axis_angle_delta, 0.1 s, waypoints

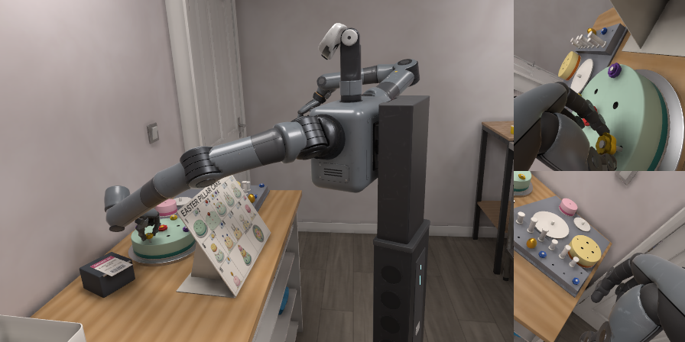R 458 -458 322, -1 0 -100, 90 43 -1, 22, tips 17 20 124, 26 73 125, 6 43 75, -13 40 67. L 637 371 105, 30 -8 -95, -5 99 -10, 11, tips 17 -27 124, 25 -64 125, 6 -45 63, -14 -42 57. Base. Camera -424 1126 671, 58 -76 -29, -81 -58 -8

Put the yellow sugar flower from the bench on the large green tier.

right position: 0.0 0.1 0.0; rotation: 0.05 -0.58 0.81 0.7; gripper: 2.2; thumb: 0.0 0.0 0.0; index: 0.0 0.0 0.0; middle: 0.0 0.0 0.0; ring: 0.0 0.0 0.0
left position: 0.0 0.1 -0.1; gripper: 0.0; thumb: 0.4 -1.6 -0.4; index: -0.1 1.5 -0.5; middle: 0.0 0.0 0.0; ring: 0.0 0.0 0.0
base: 0.0 0.0 0.0
